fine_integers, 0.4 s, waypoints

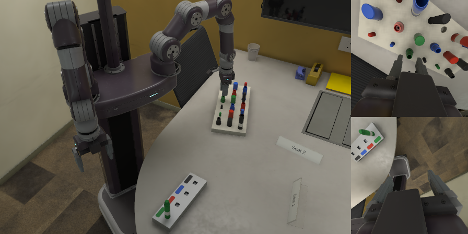R 341 -262 319, 0 0 -100, 0 -100 0, 94. L 43 549 93, 0 0 -100, 89 -47 0, 37. Base. Camera 1148 -443 1184, -64 40 -65, 54 84 -1
34071,-26162,31871,31401,2,-7,9400,4305,54852,9319,26866,16224,41,3717,0,0,0

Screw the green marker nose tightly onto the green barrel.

34090,-26189,31859,31397,2,-22,9400,4346,54580,5343,26778,16481,22,3716,2,7,0
